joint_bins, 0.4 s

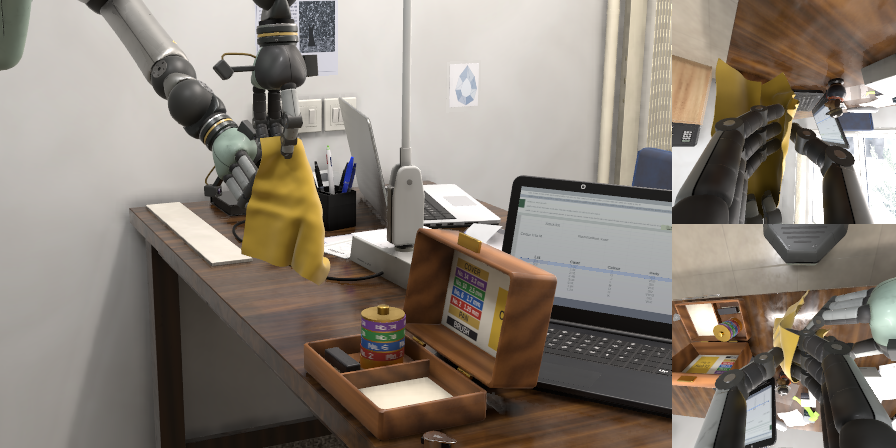R joints 108 1 -114 97 -72 15 87, 473 2 277, 2 -14 -99, -10 98 -14, 0, tips 0 -8 144, 23 7 146, 0 9 146, -23 8 146. L joints 67 55 -113 120 2 -21 -24, 483 55 182, 47 -66 -59, 81 58 0, 4, tips 0 11 145, 23 -9 147, 0 -10 147, -23 -9 147. Torso joints 830. Base. Camera 113 -1430 529, 28 93 -24, 96 -29 0

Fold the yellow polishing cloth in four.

128 128 128 128 128 128 128 0 128 128 128 128 128 128 128 128 128 128 128 128 128 128 128 128 128 128 128 0 128 123 128 128 132 128 128 133 128 128 132 128 128 128 128 128
